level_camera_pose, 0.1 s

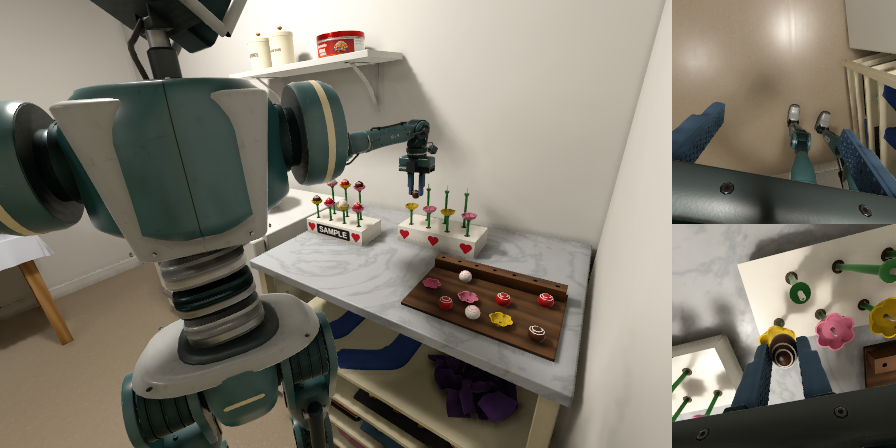R 254 328 1042, 0 100 -1, 77 0 -64, 25. L -699 239 780, 0 100 0, 92 0 38, 110. Base. Camera 508, -3 38 92, 100 8 0
R564582510500600499577500436025 L325560445500600500592500538110 B500500500

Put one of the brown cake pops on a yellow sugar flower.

R563582513500600500576500435023
